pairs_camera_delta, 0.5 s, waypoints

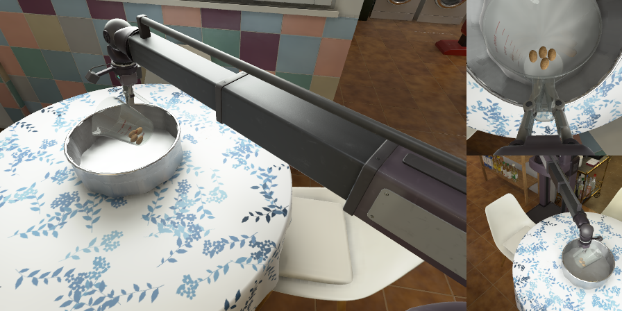R -312 -164 849, -10 75 65, -70 -52 49, 5. Camera 1435, 2 -72 -69

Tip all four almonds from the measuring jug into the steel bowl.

position x=-12 y=+4 z=-13 rotation rx=+14.0 ry=+10.7 rz=-10.5 grip=-5
